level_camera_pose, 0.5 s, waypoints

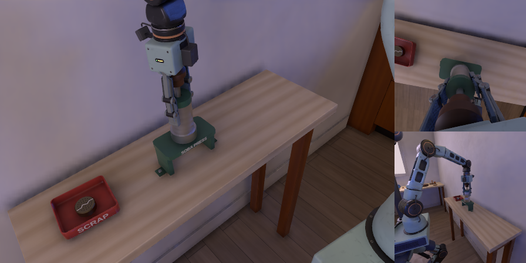R -73 437 563, 0 100 0, 42 0 91, 53. Base. Camera 597, -5 67 74, 100 8 0
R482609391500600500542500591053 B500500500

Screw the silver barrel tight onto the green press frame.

R482609391500600500548500588080
